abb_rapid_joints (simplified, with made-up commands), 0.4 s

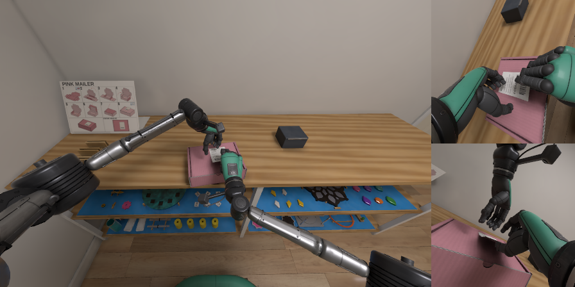R joints 26 31 -63 109 120 57 -83, 521 -26 113, 81 14 -57, 58 -1 82, 14, tips 15 26 125, 15 67 126, 6 44 74, -10 40 66, -22 39 59. L joints 68 24 -65 83 57 -72 14, 561 17 125, -11 9 -99, -78 62 14, 52, tips 15 -13 124, 21 -80 126, 4 -81 125, -12 -81 121, -28 -83 110. Torso joints 285. Base. Head 0 37. Camera 123 0 547, 74 0 -67, 0 -100 0
T_ROB_R: MoveAbsJ [25.6,31.5,-63.2,108.6,119.8,56.7,-82.9], v10, fine, tool0;
T_ROB_R: g_MoveTo 14.3;
T_ROB_R: Set_thumb [14.7,26.1,124.5];
T_ROB_R: Set_index [15.0,67.0,125.7];
T_ROB_R: Set_middle [6.0,43.7,74.0];
T_ROB_R: Set_ring [-9.8,40.2,65.8];
T_ROB_R: Set_little [-21.7,38.9,59.5];
T_ROB_L: MoveAbsJ [67.9,23.7,-64.7,83.1,56.9,-71.6,13.7], v10, fine, tool0;
T_ROB_L: g_MoveTo 51.9;
T_ROB_L: Set_thumb [15.3,-13.5,124.2];
T_ROB_L: Set_index [21.3,-80.2,125.6];
T_ROB_L: Set_middle [4.0,-80.5,124.9];
T_ROB_L: Set_ring [-12.2,-81.1,121.3];
T_ROB_L: Set_little [-27.8,-82.9,109.6];
Set_torso [285.0];
Set_base [0.0,0.0,0.0];
Set_head [0.0,37.2];

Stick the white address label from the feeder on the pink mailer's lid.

T_ROB_R: MoveAbsJ [25.7,31.2,-62.7,109.0,125.9,56.6,-87.3], v40, fine, tool0;
T_ROB_R: g_MoveTo 13.3;
T_ROB_R: Set_thumb [15.7,27.0,124.5];
T_ROB_R: Set_index [14.8,66.7,125.7];
T_ROB_R: Set_middle [5.7,44.0,73.8];
T_ROB_R: Set_ring [-9.8,40.4,65.6];
T_ROB_R: Set_little [-21.5,39.4,59.3];
T_ROB_L: MoveAbsJ [66.8,22.9,-65.5,83.0,55.4,-70.4,14.7], v50, fine, tool0;
T_ROB_L: g_MoveTo 52.0;
T_ROB_L: Set_thumb [15.4,-13.4,124.2];
T_ROB_L: Set_index [21.4,-80.4,124.8];
T_ROB_L: Set_middle [4.0,-80.6,124.9];
T_ROB_L: Set_ring [-12.2,-81.0,121.3];
T_ROB_L: Set_little [-27.9,-82.9,109.6];
Set_base [0.0,0.1,0.0];
Set_head [0.1,37.2];
